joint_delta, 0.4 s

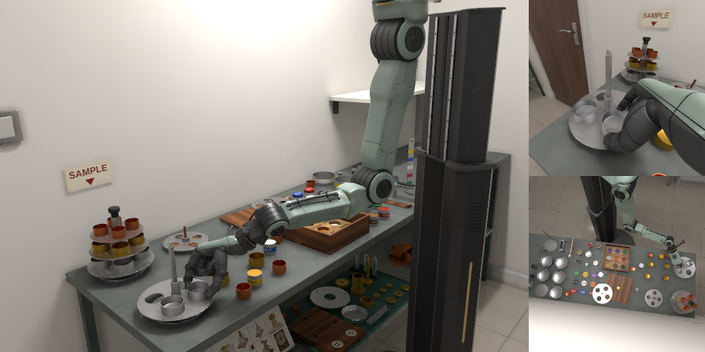R joints -18 6 86 -33 -48 86, 676 131 55, 44 32 -84, 70 -70 11, 33, tips 20 20 149, 20 91 150, 8 54 76, -14 51 67. Torso joints 760. Camera 683 1171 657, -17 -94 -28, -98 19 -4

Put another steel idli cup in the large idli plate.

R501498500499506504499t500499500i500500500m500499500r500500500
